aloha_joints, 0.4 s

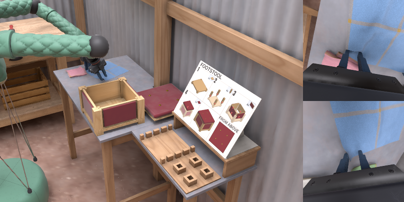R joints 88 27 -116 105 -122 63 162, 761 -23 27, 34 -1 -94, 89 32 32, 30. L joints 80 42 -105 105 -104 72 -98, 721 162 13, 0 0 -100, 27 -96 0, 26. Torso joints 729. Base. Camera 43 -1941 1103, 42 74 -53, 87 -49 1
[1.397, 0.731, -1.828, 1.833, -1.814, 1.249, -1.711, 0.24, 1.544, 0.469, -2.026, 1.829, -2.127, 1.107, 2.828, 0.27, 0.729, 0.000, 0.000, 0.000]

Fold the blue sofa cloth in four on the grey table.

[1.416, 0.742, -1.808, 1.852, -1.792, 1.277, -1.647, 0.24, 1.552, 0.480, -2.018, 1.846, -2.107, 1.110, 2.814, 0.31, 0.729, 0.000, 0.000, 0.000]
